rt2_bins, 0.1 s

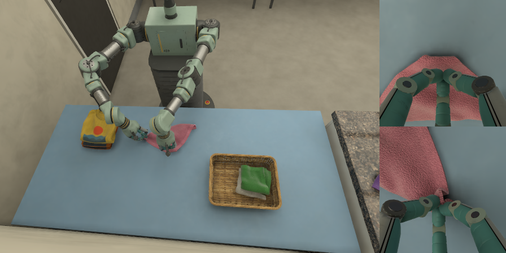R 597 -141 837, 0 37 -93, 17 -91 -37, 3, tips 0 -13 145, -3 4 144, -11 0 144. L 657 15 856, 0 0 -100, 73 -69 0, 0, tips 0 9 147, 7 -3 148, -7 -3 147. Base. Camera 1082 226 1835, -49 -10 -87, -8 99 -7

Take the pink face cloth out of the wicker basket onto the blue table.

0 128 128 128 128 128 128 191 128 128 128 128 128 128 128 128 128 127 129 126 128 128 128 255 128 129 128 125 130 127 130 129 127 128 128 128
